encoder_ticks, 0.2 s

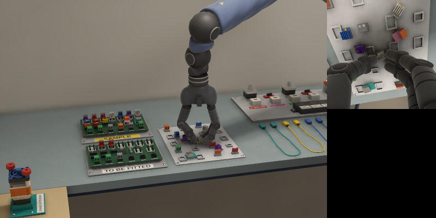R joints 116 30 -119 110 -70 16 -44, 719 -139 29, -2 -2 -100, -87 -50 3, 14, tips 0 -19 176, 15 18 179, -15 17 178. Torso joints 526. Base. Camera 6 1234 774, 48 -78 -39, -85 -52 -1
3363,2391,698,3297,1248,2234,1552,14,0,-19,176,15,18,179,-15,17,178,526,0,0,2048

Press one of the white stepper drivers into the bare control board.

3363,2392,698,3297,1248,2234,1552,4,0,-15,176,15,12,179,-15,13,178,526,0,0,2048
